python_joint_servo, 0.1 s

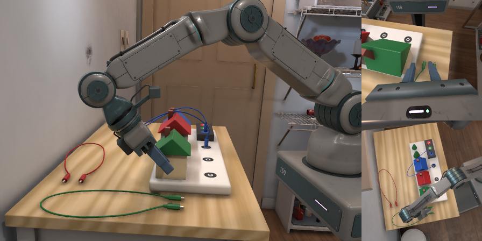R joints -6 52 8 70 -2 99 6, 545 97 89, -65 -8 -76, -13 99 1, 33. Torso joints 502. Base. Camera 608 735 352, -14 -96 -24, -99 13 5
arm.servo_j([-0.100, 0.906, 0.142, 1.216, -0.038, 1.735, 0.105])
arm.gripper.move(0.033)
torso.move(0.502)
base.move(0.000, 0.000, 0.000)

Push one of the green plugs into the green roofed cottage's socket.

arm.servo_j([-0.102, 0.996, 0.135, 1.194, -0.035, 1.737, 0.108])
